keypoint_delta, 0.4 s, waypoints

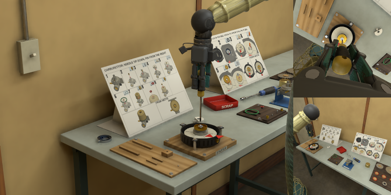R 195 560 1715, -1 100 1, 48 0 88, 30. Camera 809, 0 34 94, 100 1 0

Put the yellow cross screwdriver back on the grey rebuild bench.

R519480531492498543476499479
